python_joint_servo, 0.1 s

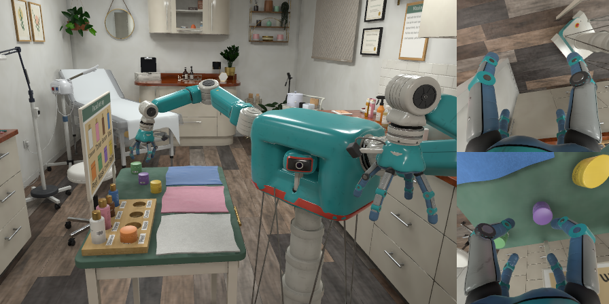R joints 91 119 -106 95 100 -67 -7, 314 -683 942, 12 -12 -99, 99 -3 12, 77, tips 0 -46 123, 45 0 123, 0 45 123, -46 0 123. L joints 77 94 -41 101 -69 115 -56, 373 443 1136, 0 -1 -100, 0 -100 1, 126, tips 0 73 123, 73 0 123, 0 -73 123, -73 0 123. Torso joints 398. Base. Camera 1033 704 1426, -64 -72 -29, -75 66 2
right.servo_j([1.589, 2.072, -1.857, 1.655, 1.752, -1.170, -0.118])
right.gripper.move(0.077)
right.move_thumb(0.000, -0.046, 0.123)
right.move_index(0.045, 0.000, 0.123)
right.move_middle(0.000, 0.045, 0.123)
right.move_ring(-0.046, 0.000, 0.123)
left.servo_j([1.343, 1.639, -0.713, 1.771, -1.200, 2.016, -0.979])
left.gripper.move(0.126)
left.move_thumb(0.000, 0.073, 0.123)
left.move_index(0.073, 0.000, 0.123)
left.move_middle(0.000, -0.073, 0.123)
left.move_ring(-0.073, 0.000, 0.123)
torso.move(0.398)
base.move(0.000, 0.000, 0.000)

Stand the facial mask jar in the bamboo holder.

right.servo_j([1.557, 2.063, -1.874, 1.507, 1.808, -1.154, -0.223])
right.gripper.move(0.078)
right.move_index(0.046, 0.000, 0.123)
right.move_middle(0.000, 0.046, 0.123)
